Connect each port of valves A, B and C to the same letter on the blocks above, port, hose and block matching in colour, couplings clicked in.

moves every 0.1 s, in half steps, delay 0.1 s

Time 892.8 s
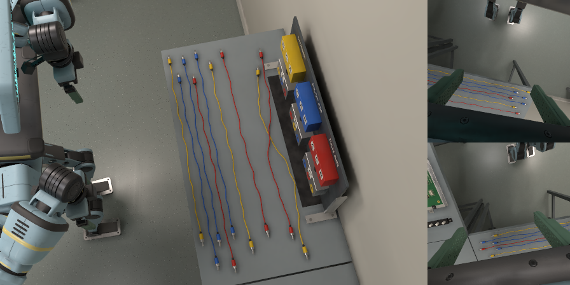C568 R413798320500600500479500598110e371764259 L402781403500600500479500598110e382748476

hold
B503498500
B512494499
B524489498
B536483498
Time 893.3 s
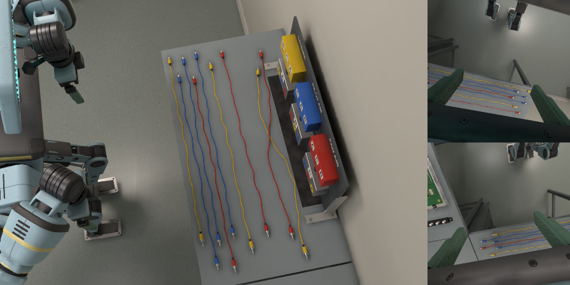C568 R415797319500600500480500598110e373764258 L404781403501600500480501598110e384748475

B545478497
B551475497
B555474496
B557473496
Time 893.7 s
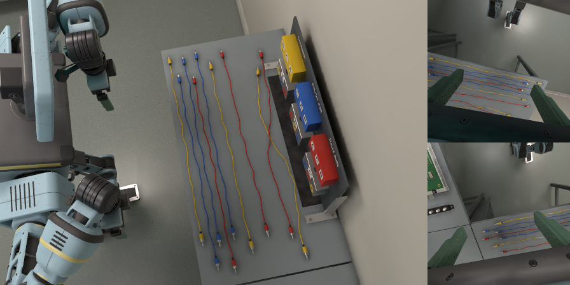C568 R437798312500600500480500598110e391764253 L427781396500600500480500598110e405748470

B556473496
B551475497
B544479497
B535483498
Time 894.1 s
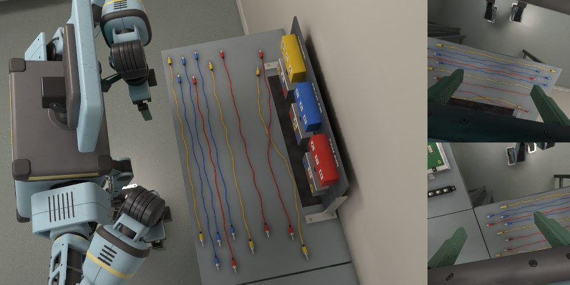C568 R462798305499600500481500598110e416764246 L453782389500600500481500598110e431748462

B525488499
B513494499
hold
hold
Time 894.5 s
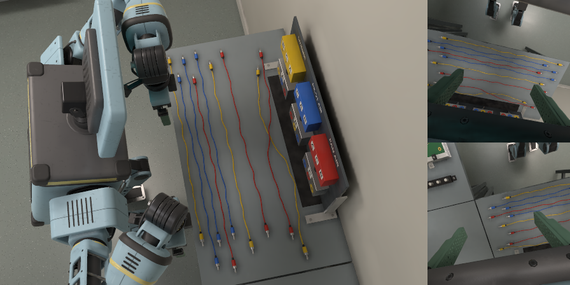C568 R472798302499600500482500598110e428764242 L463782385500600500482500598110e444748458

hold
hold
hold
hold
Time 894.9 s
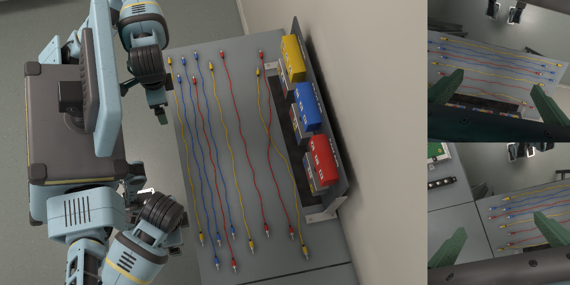C568 R471798302500600500482500598110e427764242 L461781386500600500482500598110e444748459

hold
hold
hold
L498502496498498501500
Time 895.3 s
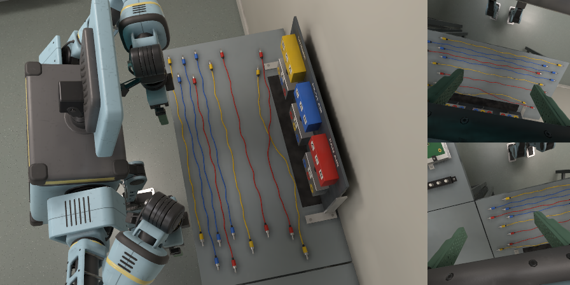C568 R471798302500600500482500598110e427764242 L461781386500600500482500598110e444748459

L496506491495496504500
L492510486492496508500e501502502
L488514481490492511500e499500503
L484514474484488513500e499502507
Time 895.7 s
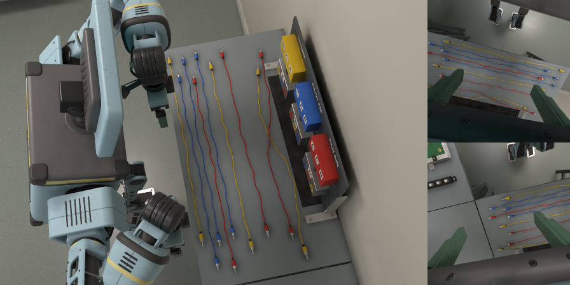C568 R471798302500600500482500598110e427764242 L460783384496600496479504598110e444748459

L482516468481486517500e501504508
L480518463481484521500e501504508
L477516457478478525500e501504508
L476514454475474528500e503508512
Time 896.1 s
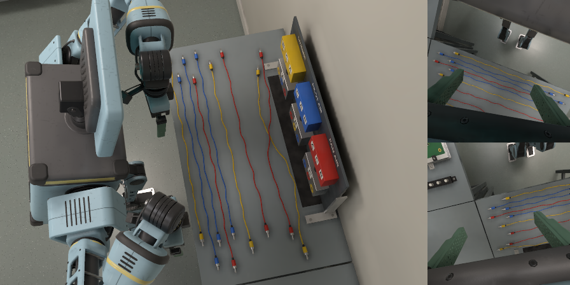C568 R471798302500600500482500598110e427764242 L456787376484597481467513593110e444748460

L477510451472470532500e501508513
L481504450472464536500e501508513
L485500445474458540500e501508513
L493496444473454544500e502508514
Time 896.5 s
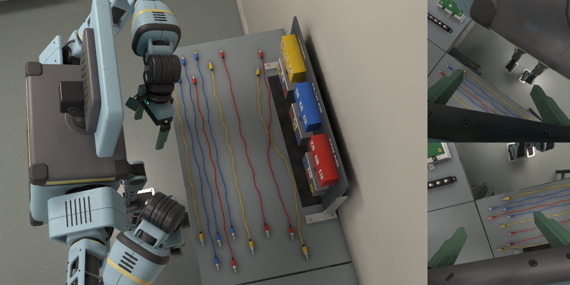C568 R471798302500600500482500598110e427764242 L451788366469585457441518579110e445750462

L505492446472450547500e502508514
L517488449474446550500e501508517
L530488454476440551500e501510517
L546490461478436555500e501512517
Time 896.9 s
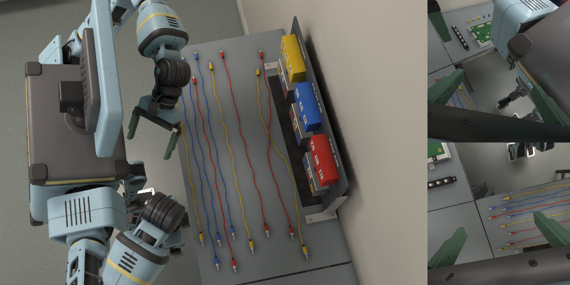C568 R471798302500600500482500598110e427764242 L453787354465561429412503547110e445751465

L563496469479434557500e501512517
L576502480481430558500e501510517
L588512493486428558500e501510517
L597526508488428558500e501510517
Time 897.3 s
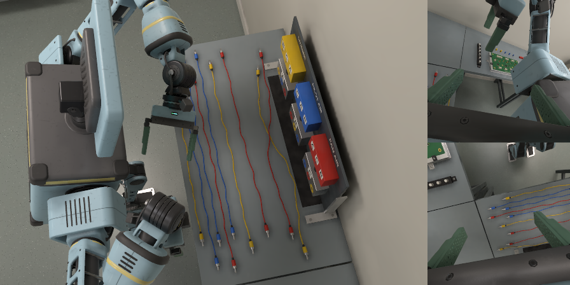C568 R471798302500600500482500598110e427764242 L467786348486538409406465500110e445754468

L602540524490426557500e500512515
L599550538491424556500e498510516
L595564553495426554500
L585572566497428554500
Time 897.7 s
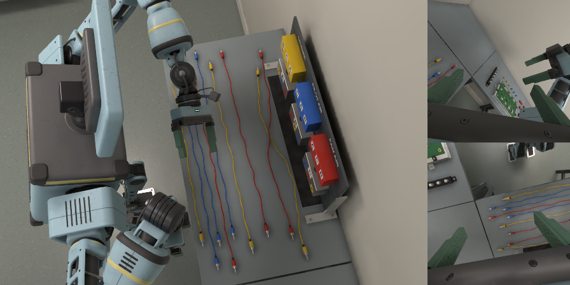C568 R471798302500600500482500598110e427764242 L489796354523533408442429460110e445756472

L574582577500430550500
L562588584503432547500e498508512
L547588589505436541500
L532586591506440539500
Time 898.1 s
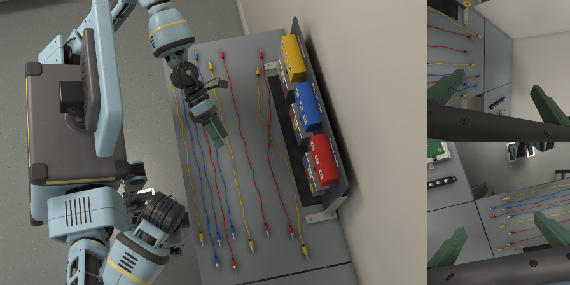C568 R471798302500600500482500598110e427764242 L504814371551547428497418443110e445758475

L520580587507444536500
L510574583507450532500
L500566576509456527500e499506509
L493556570508460525500e499508509
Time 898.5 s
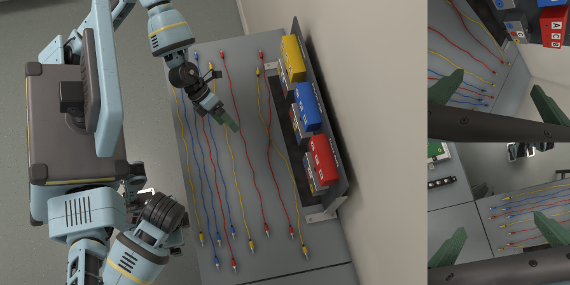C568 R471798302500600500482500598110e427764242 L508831390561565454540425447110e445759477

L489548561509466520500
L490538548506474515500
L491526534505482511500
L492518523504488509500
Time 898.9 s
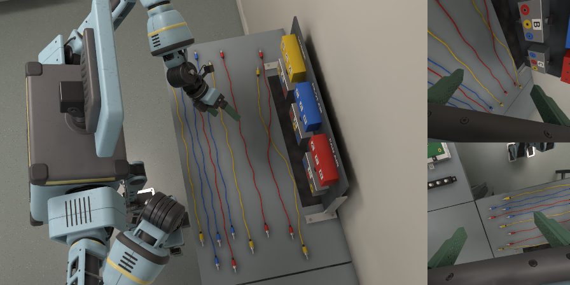C568 R471798302500600500482500598110e427764242 L506840402560575471561434456110e445761479

L497508512
L500502504503498501500
L500500500
L499500498500500500500
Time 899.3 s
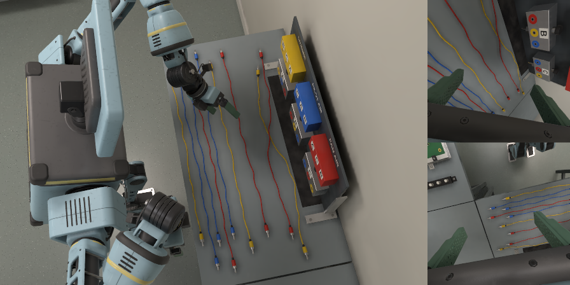C568 R471798302500600500482500598110e427764242 L505842405559577476565437457110e444761479

hold
hold
R501502502502502499500
R502504504506504499500
R503506507510508502500e496506495
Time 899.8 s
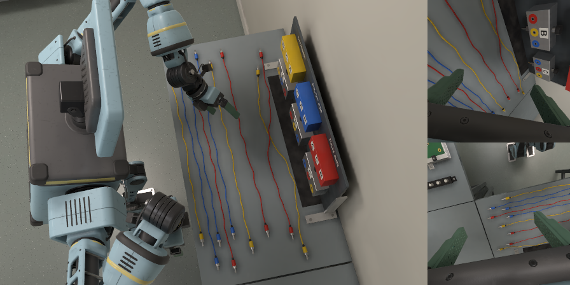C568 R471798302500600500482500598110e427764242 L505842405559577475565437457110e444761479

R506508513514510503500e493506494
R508508518520514502500e494512492
R509510522526518504500e494518487
R513510525531522506500e494522487
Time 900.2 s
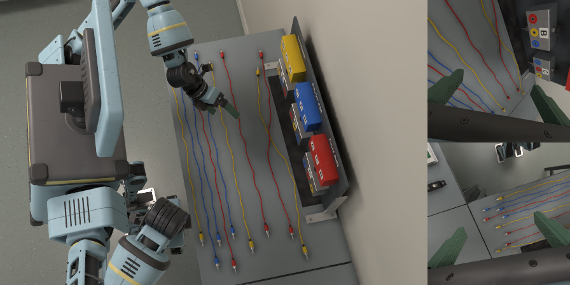C568 R472799305499599511490489599110e426766241 L505842405559577475565437457110e444761479

R514508529534526507500e494524485
R518506532538530508500e491528484
R522502536542532510500e493532483
R527500538546534515500e497538482
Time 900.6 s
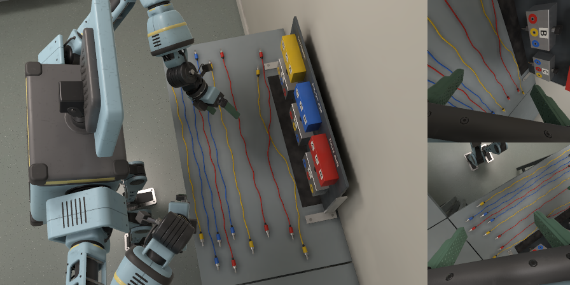C568 R475801311498593536510465593110e425771237 L505842405559577475564437457110e444760479

R534494538548538516500e497540484
R539488535550540520500e497542482
R543486534554542525500e500544485
R550482531556544528500e502548484
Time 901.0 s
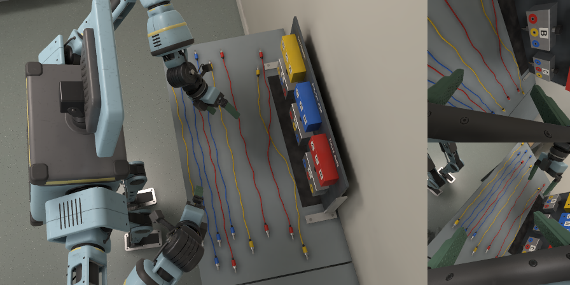C568 R482800319502575566540439568110e424779234 L505842405559577475565437457110e444761479

R558480528557544532500e507552486
R563478521559544536500e509550490
R569482514559544540500e512550493
R574484510558544545500e515550494
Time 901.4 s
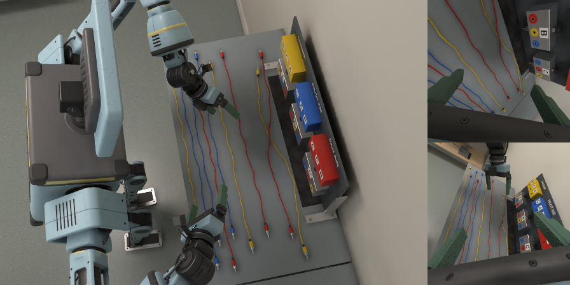C568 R494796325514543589571433521110e426790231 L505842405559577475565437457110e444761479

R580492503557542547500e518546497
R584502497556540550500e522544499
R585514494555540552500e526544500
R584524492553538553500
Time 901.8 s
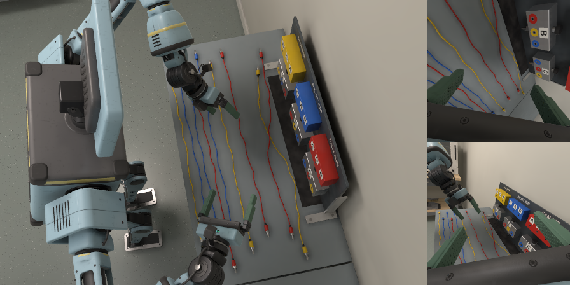C568 R511795326534511593589464471110e430800230 L505842405559577475565437457110e444761479

R582534493552536554500
R577550493548534556500
R573560493543534555500
R566568496539532555500
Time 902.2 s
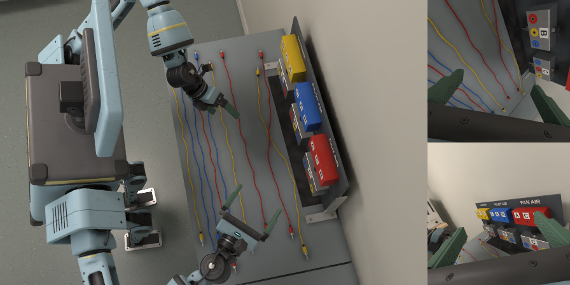C568 R528802324558496582581518444110e436810232 L505842405559577475565437457110e444761479

R556574500535532552500
R548582501530530550500
R539590500525528548500
R530588500522528545500
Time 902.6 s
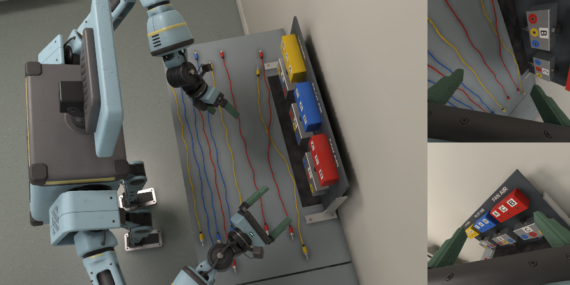C568 R541818324576502565551561439110e444814235 L505842405559577475565437457110e444761479

R522586501520528541500
R516582502516526537500e529510516
R510576502511522535500e529502516
R506564499509520531500e523502512
